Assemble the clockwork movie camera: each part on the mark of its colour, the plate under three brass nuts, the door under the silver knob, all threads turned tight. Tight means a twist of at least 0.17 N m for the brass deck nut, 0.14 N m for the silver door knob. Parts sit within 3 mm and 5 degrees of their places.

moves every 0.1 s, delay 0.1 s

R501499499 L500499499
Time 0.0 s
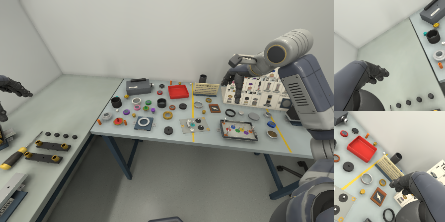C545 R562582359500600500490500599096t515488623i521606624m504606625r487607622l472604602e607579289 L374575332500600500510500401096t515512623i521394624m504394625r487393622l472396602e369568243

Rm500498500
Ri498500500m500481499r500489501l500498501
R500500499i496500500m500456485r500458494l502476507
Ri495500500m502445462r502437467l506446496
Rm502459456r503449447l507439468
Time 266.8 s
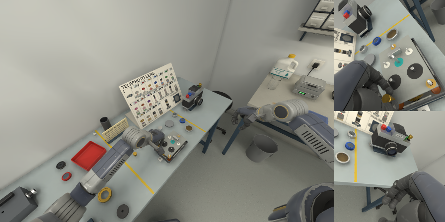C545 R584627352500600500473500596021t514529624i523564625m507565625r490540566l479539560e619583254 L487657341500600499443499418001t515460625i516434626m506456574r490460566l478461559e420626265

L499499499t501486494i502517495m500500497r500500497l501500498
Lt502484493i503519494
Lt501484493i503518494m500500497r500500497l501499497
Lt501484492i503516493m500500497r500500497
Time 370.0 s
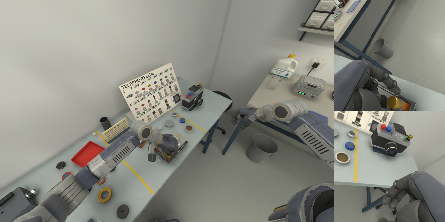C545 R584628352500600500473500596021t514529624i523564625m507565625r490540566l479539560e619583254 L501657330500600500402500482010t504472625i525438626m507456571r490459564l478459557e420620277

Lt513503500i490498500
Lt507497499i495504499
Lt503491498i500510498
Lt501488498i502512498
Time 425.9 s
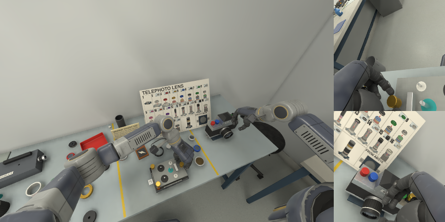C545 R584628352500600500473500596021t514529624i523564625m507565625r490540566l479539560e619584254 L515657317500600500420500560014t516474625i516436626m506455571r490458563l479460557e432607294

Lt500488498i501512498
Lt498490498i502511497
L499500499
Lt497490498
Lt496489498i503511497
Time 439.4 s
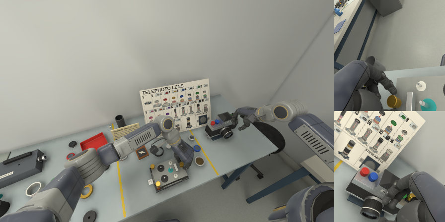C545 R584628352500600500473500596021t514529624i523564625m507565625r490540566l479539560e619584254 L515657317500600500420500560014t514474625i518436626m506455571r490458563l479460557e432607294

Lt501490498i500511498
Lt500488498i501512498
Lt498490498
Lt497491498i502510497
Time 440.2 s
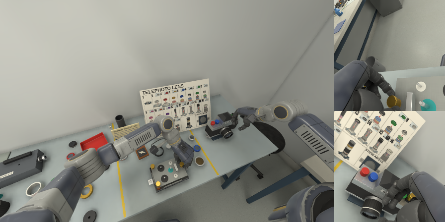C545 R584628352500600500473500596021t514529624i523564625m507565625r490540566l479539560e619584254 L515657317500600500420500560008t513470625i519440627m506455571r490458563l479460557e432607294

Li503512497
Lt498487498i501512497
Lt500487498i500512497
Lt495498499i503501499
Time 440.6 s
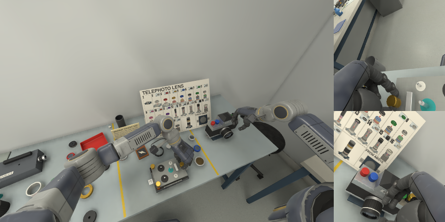C545 R584628352500600500473500596021t514529624i523564625m507565625r490540566l479539560e619584254 L515657317500600500420500560004t507468625i525443627m506455571r490458563l479460557e433607294

Lt494500499i504498499
Lt496502500i503497500
Lt502505500i499494500
Lt509507500i492493500
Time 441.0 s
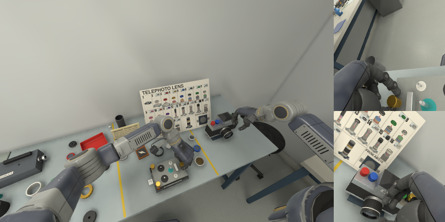C545 R584628352500600500473500596021t514529624i523564625m507565625r490540566l479539560e619584254 L515657317500600500420500560005t501468625i529442626m506455571r490458563l479460557e432607294

Lt514506500i487494500
Lt513503500i489497500
Lt508498499i494502499
Lt503492499i499509499
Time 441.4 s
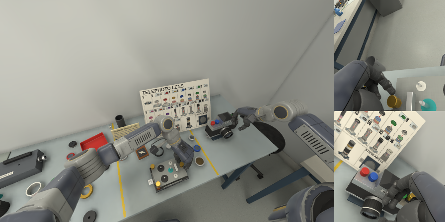C545 R584628352500600500473500596021t514529624i523564625m507565625r490540566l479539560e619584254 L515657317500600500420500560014t516474625i516436626m506455571r490458563l479460557e432607294

Lt501489498i501512498
Lt498490498i502511498
Lt497491498i501510497
Lt497490498i502510497
Lt496490498i503511497
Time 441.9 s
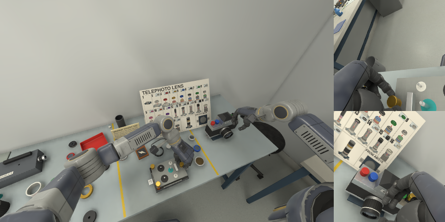C545 R584628352500600500473500596021t514529624i523564625m507565625r490540566l479539560e619584254 L515657317500600500420500560009t516471625i516440626m506455571r490458563l479460557e432607294

Lt495489498i504511497
Lt495488498i504512497
Lt496487498i503512497
Lt497486498i502512497
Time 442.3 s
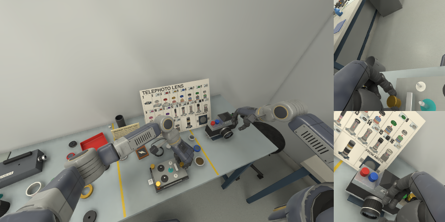C545 R584628352500600500473500596021t514529624i523564625m507565625r490540566l479539560e619584254 L515657317500600500420500560007t510470625i522441627m506455571r490458563l479460557e433607294

Li501512497
Lt495496499i503502499
Lt495499499i504499499
Lt495501500i504498500
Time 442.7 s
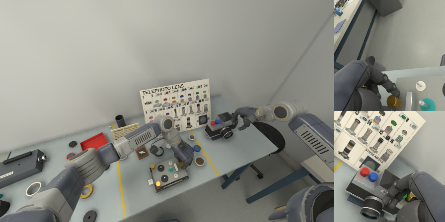C545 R584628352500600500473500596021t514529624i523564625m507565625r490540566l479539560e619584254 L515657317500600500420500560003t505467625i526444627m506455571r490458563l479460557e433607294

Lt500504500i501496500
Lt506507500i494494500
Lt513507500i488493500
Lt514505500i487495500
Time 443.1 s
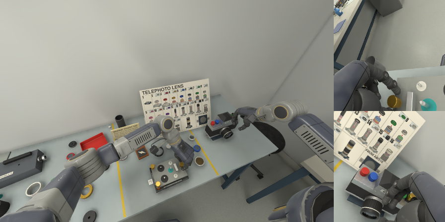C545 R584628352500600500473500596021t514529624i523564625m507565625r490540566l479539560e619584254 L515657317500600500420500560008t503470625i528440626m506455571r490458563l479460557e432607294

Lt510500500i492500500
Lt504494499i497506499
Lt501489498i501512498
Lt500489498i501512498
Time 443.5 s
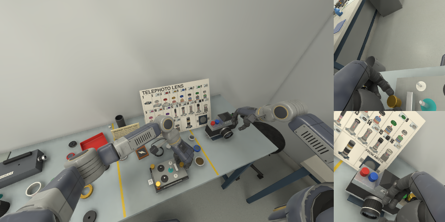C545 R584628352500600500473500596021t514529624i523564625m507565625r490540566l479539560e619584254 L515657317500600500420500560011t517472625i515437626m506455571r490458563l479460557e432607294

Lt498490498i502511498
Lt497490498
Lt496490498i503511497
Lt496489497i504511496
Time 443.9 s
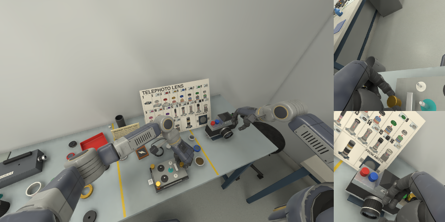C545 R584628352500600500473500596021t514529624i523564625m507565625r490540566l479539560e619584254 L515657317500600500420500560008t515470625i516440627m506455571r490458563l479460557e432607294

Lt496488497i505511496
Lt496487498i504512497
Lt497487498i503512497
Lt498487498i501512497
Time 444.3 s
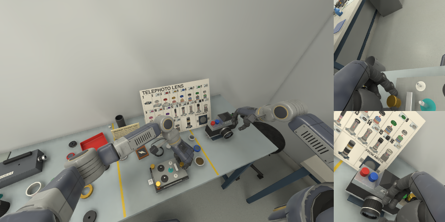C545 R584628352500600500473500596021t514529624i523564625m507565625r490540566l479539560e619584254 L515657317500600500420500560005t509469625i524442627m506455571r490458563l479460557e433607294

Lt500487498
Lt495498500i503500500
Lt494501500i504498500
Lt496502499i502496500
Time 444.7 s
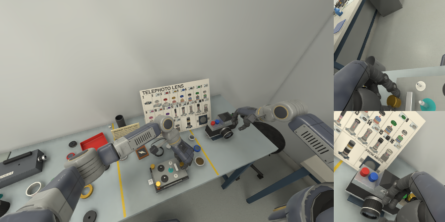C545 R584628352500600500473500596021t514529624i523564625m507565625r490540566l479539560e619584254 L515657317500600500420500560003t502467625i528444626m506455571r490458563l479460557e433607294

Lt503505500i497494500
Lt510507500i490493500
Lt515507500i487494500
Lt512503499i490498500
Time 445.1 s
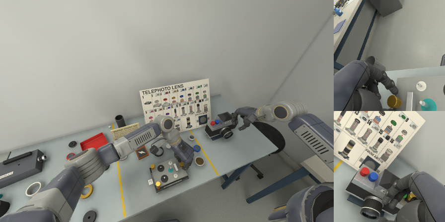C545 R584628352500600500473500596021t514529624i523564625m507565625r490540566l479539560e619584254 L515657317500600500420500560012t508472625i522437626m506455571r490458563l479460557e432607294

Lt507497499i496504499
Lt502491498i500510498
Lt500488498i501512498
Lt498490498
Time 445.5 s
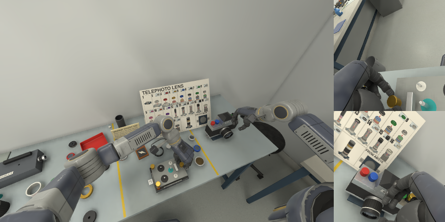C545 R584628352500600500473500596021t514529624i523564625m507565625r490540566l479539560e619584254 L515657317500600500420500560009t517471624i516439626m506455571r490458563l479460557e432607294

Lt497491498i502510497
Lt497490498i503510497
Lt496489498i504511497
Lt495489498i504511497
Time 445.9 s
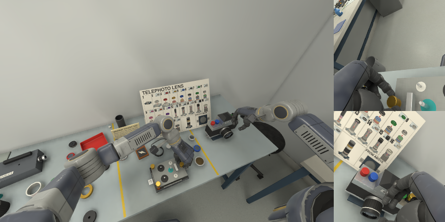C545 R584628352500600500473500596021t514529624i523564625m507565625r490540566l479539560e619584254 L515657317500600500420500560008t515470625i517440626m506455571r490458563l479460557e432607294

Lt496488498i504512497
Lt496487498i503512497
Lt498487498i502512497
Lt499487498i500512497
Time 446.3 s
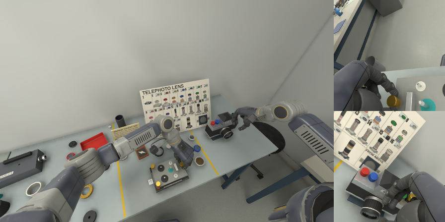C545 R584628352500600500473500596021t514529624i523564625m507565625r490540566l479539560e619584254 L515657317500600500420500560005t507468625i525443627m506455571r490458563l479460557e433607294

Lt496497499i503502499
Lt494500500i504498500
Lt495501500
Lt500504500i499495500
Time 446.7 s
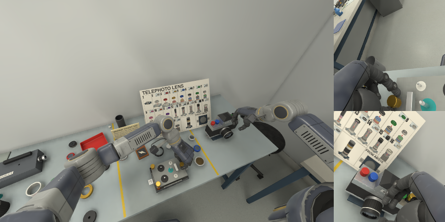C545 R584628352500600500473500596021t514529624i523564625m507565625r490540566l479539560e619584254 L515657317500600500420500560004t501468625i529443626m506455571r490458563l479460557e433607294

Lt508506500i493493500
Lt514507500i488493500
Lt514505500i488495500
Lt509500499i493501499
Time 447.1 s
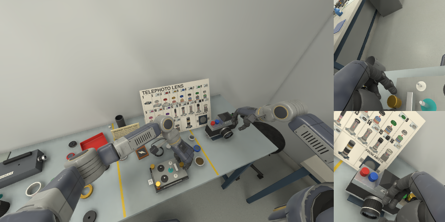C545 R584628352500600500473500596021t514529624i523564625m507565625r490540566l479539560e619584254 L515657317500600500420500560014t514474625i518435626m506455571r490458563l479460557e433607294

Lt503493499i498508499
Lt501488498i501512498
Lt498489498i502512498
L499500499
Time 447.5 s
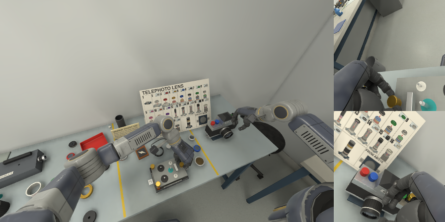C545 R584628352500600500473500596021t514529624i523564625m507565625r490540566l479539560e619584254 L515657317500600500420500560009t517470625i516439626m506455571r490458563l479460557e432607294

Lt497490498
Lt496490498i502510497
Lt496489498i504511497
Lt495488498i505512497
Lt495487498
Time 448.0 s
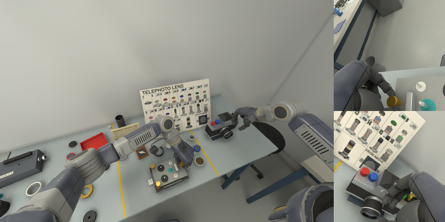C545 R584628352500600500473500596021t514529624i523564625m507565625r490540566l479539560e619584254 L515657317500600500420500560008t513470625i519440627m506455571r490458563l479460557e433607294

Lt496487498i502512497
Lt499487498i501512497
Lt496496499i503503499
Lt495499499i504500499
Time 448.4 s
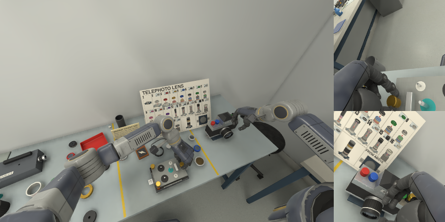C545 R584628352500600500473500596021t514529624i523564625m507565625r490540566l479539560e619584254 L515657317500600500420500560003t506467626i526444627m506455571r490458563l479460557e433607294

Lt495501499i504497499
Lt498503500i501496500
Lt504506500i495493500
Lt511507500i489493500
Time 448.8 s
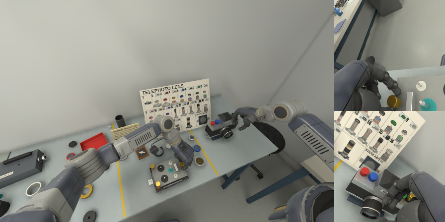C545 R584628352500600500473500596021t514529624i523564625m507565625r490540566l479539560e619584254 L515657317500600500420500560005t501468625i530442626m506455571r490458563l479460557e433607294

Lt515506500i487495500
Lt511501500i491499500
Lt506495499i497505499
Lt501489498i500511498
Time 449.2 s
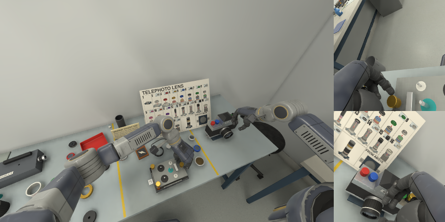C545 R584628352500600500473500596021t514529624i523564625m507565625r490540566l479539560e619584254 L515657317500600500420500560015t515475625i516435626m506455571r490458563l479460557e433607294

Lt500488498i501512498
Lt498490498i501511498
Lt497491498
Lt497490498i503510497
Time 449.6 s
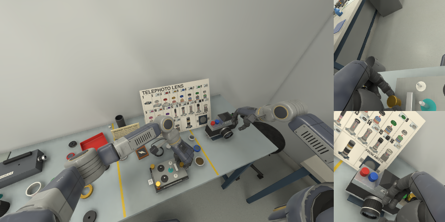C545 R584628352500600500473500596021t514529624i523564625m507565625r490540566l479539560e619584254 L515657317500600500420500560009t516470625i515440626m506455571r490458563l479460557e433607294

Lt496489498i504511497
Lt496488498i505511497
Lt495487498i504512497
Lt496487498i503512497
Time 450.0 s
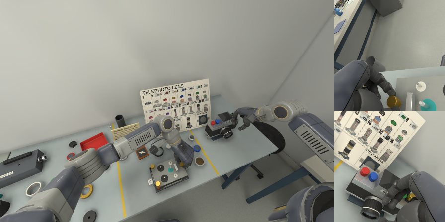C545 R584628352500600500473500596021t514529624i523564625m507565625r490540566l479539560e619584254 L515657317500600500420500560007t512470625i521440627m506455571r490458563l479460557e433607294

Lt498486498i502512497
Li500512497
Lt496498499i503501499
Lt494501499i504498499
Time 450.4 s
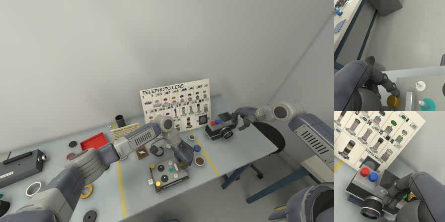C545 R584628352500600500473500596021t514529624i523564625m507565625r490540566l479539560e619584254 L515657317500600500420500560002t505467625i526445627m506455571r490458563l479460557e433607294

Li503497500
Lt501505500i498494500
Lt509507500i492493500
Lt515507500i487494500
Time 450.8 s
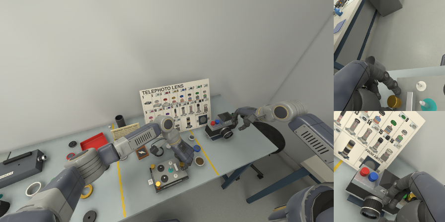C545 R584628352500600500473500596021t514529624i523564625m507565625r490540566l479539560e619584254 L515657317500600500420500560007t502470625i528440626m506455571r490458563l479460557e432607294

Lt513503500i489497500
Lt508498500i494502500
Lt503492499i499509499
Lt501488498i501512498
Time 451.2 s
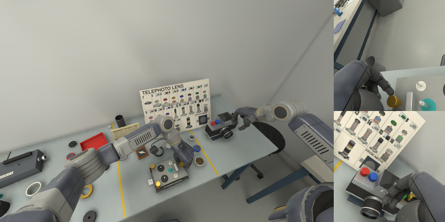C545 R584628352500600500473500596021t514529624i523564625m507565625r490540566l479539560e619584254 L515657317500600500420500560012t517473625i516437626m506455571r490458563l479460557e433607294

Lt498490498i502511498
hold
Lt497490498i502510497
Lt496490498i503511497
Lt495489498i504511497
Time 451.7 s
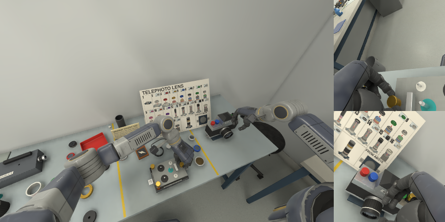C545 R584628352500600500473500596021t514529624i523564625m507565625r490540566l479539560e619584254 L515657317500600500420500560008t515470625i517440627m506455571r490458563l479460557e433607294

Lt495488498i504512497
Lt496487498i503512497
Lt497486498i502512497
hold
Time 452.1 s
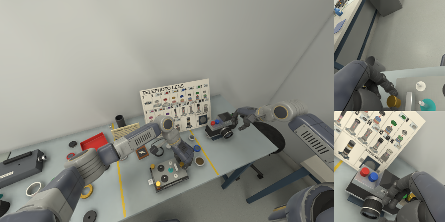C545 R584628352500600500473500596021t514529624i523564625m507565625r490540566l479539560e619584254 L515657317500600500420500560006t509469626i523442627m506455571r490458563l479460557e433607294

Lt496496499i503502499
Lt495499499i504499499
Lt495501499i504498499
Lt499503500i501496500
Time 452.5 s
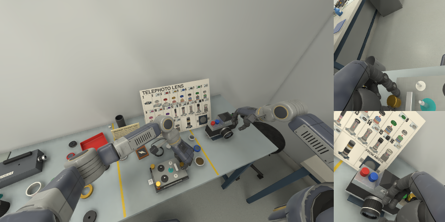C545 R584628352500600500473500596021t514529624i523564625m507565625r490540566l479539560e619584254 L515657317500600500420500560003t502467625i528443626m506455571r490458563l479460557e433607294

Lt506507500i495493500
Lt512507500i488493500
Lt514505500i487495500
Lt510501500i492500500
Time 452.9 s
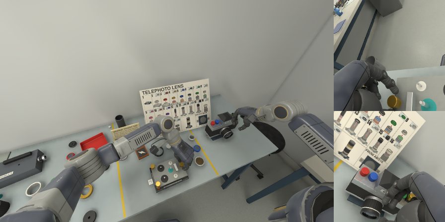C545 R584628352500600500473500596021t514529624i523564625m507565625r490540566l479539560e619584254 L515657317500600500420500560013t510473625i521436626m506455571r490458563l479460557e433607294

Lt505494499i497507499
Lt502489498i501512498
Lt500488498i501512498
Lt498490498
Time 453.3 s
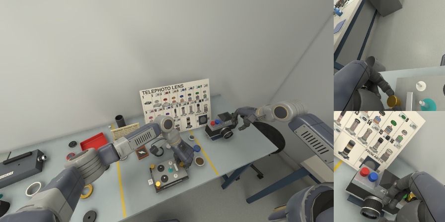C545 R584628352500600500473500596021t514529624i523564625m507565625r490540566l479539560e619584254 L515657317500600500420500560009t517470625i516439626m506455571r490458563l479460557e432607294

Lt497490498i502510497
Lt496490498i503510497
Lt496489498i504511497
Lt495488498i504511497
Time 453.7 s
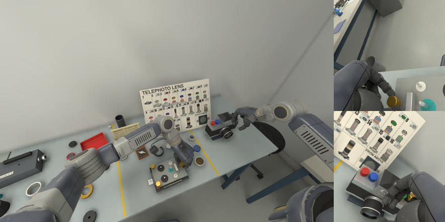C545 R584628352500600500473500596021t514529624i523564625m507565625r490540566l479539560e619584254 L515657317500600500420500560008t514470625i518440626m506455571r490458563l479460557e433607294

Lt496487498i504512497
Lt497487498i503512497
Lt499486498i502512497
Lt500487498i500512497
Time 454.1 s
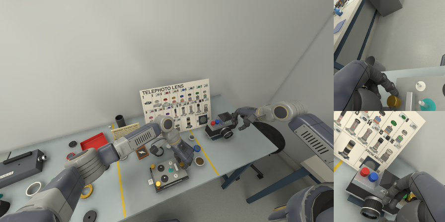C545 R584628352500600500473500596021t514529624i523564625m507565625r490540566l479539560e619584254 L515657317500600500420500560004t507468626i525443627m506455571r490458563l479460557e433607294

Lt495498499i503501499
Lt494501499i504498499
Lt496502500i502496500
Lt502505500i497494500
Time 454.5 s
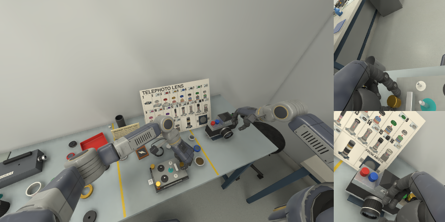C545 R584628352500600500473500596021t514529624i523564625m507565625r490540566l479539560e619584254 L515657317500600500420500560004t501468625i529443626m506455571r490458563l479460557e433607294

Lt510507500i490493500
Lt515506500i487494500
Lt512503499i490498500
Lt507497499i495503500
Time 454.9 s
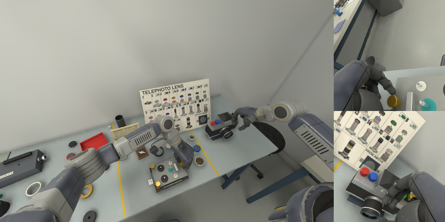C545 R584628352500600500473500596021t514529624i523564625m507565625r490540566l479539560e619584254 L515657317500600500420500560014t515474625i517435626m506455571r490458563l479460557e433607294

Lt503491499i500510499
Lt501488498i502512498
Lt498490498i502511497
Lt497491498
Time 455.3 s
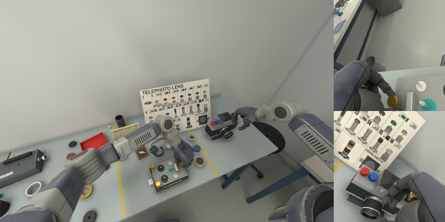C545 R584628352500600500473500596021t514529624i523564625m507565625r490540566l479539560e619584254 L515657317500600500420500560009t517470625i516439626m506455571r490458563l479460557e432607294

Lt496490498i502510497
Li503511497
Lt496488498i504511497
Lt496488498i504512497
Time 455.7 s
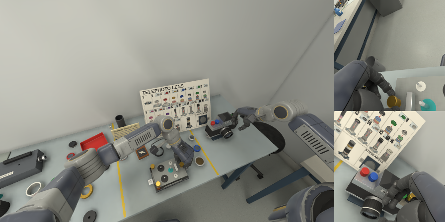C545 R584628352500600500473500596021t514529624i523564625m507565625r490540566l479539560e619584254 L515657317500600500420500560008t513470625i518440626m506455571r490458563l479460557e433607294

Lt497487498i504512497
Lt498487498i502513497
Lt500487498
Lt502491499i500508498
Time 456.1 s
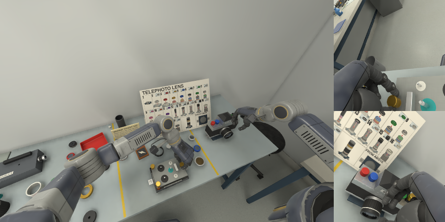C545 R584628352500600500473500596021t514529624i523564625m507565625r490540566l479539560e619584254 L515657317500600500420500560003t505467625i526444627m506455571r490458563l479460557e433607294

Lt499496500i501503499
Lt496500499i504498499
Lt496502499i503497499
Lt500504499i499494500
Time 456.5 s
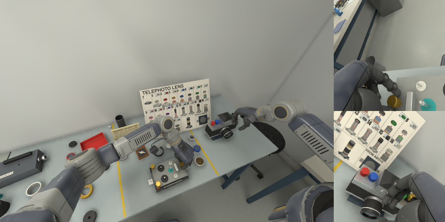C545 R584628352500600500473500596021t514529624i523564625m507565625r490540566l479539560e619584254 L515657317500600500420500560003t502467625i529443626m506455571r490458563l479460557e433607294

Lt507507500i493493500
Lt512507500i488493500
Lt501500500i499500500
Lt499498500i502500500m500500501r500500501
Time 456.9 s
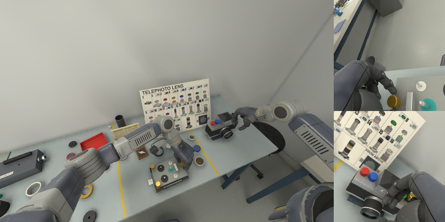C545 R584628352500600500473500596021t514529624i523564625m507565625r490540566l479539560e619584254 L515657317500600500420500560013t510474625i521436626m506455571r490458563l479460557e433607294

Lt503499500i497498500m500501503r500500502l500500502
Lt508501500i492496500m500502504
Lt507494500i493500500r500501502l500501502
Lt503492499i497505499
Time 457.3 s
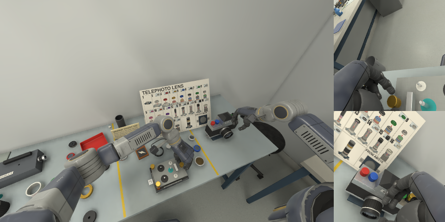C545 R584628352500600500473500596021t514529624i523564625m507565625r490540566l479539560e619584254 L515657317500600500420500560012t513472625i517434626m506456574r490458565l479460559e432607294

Lt501498499i499507499
Lt501499499i500506500
Lt501493499i500504499m500500499
Lt501488497i501507497m500500497r500500498l500500498
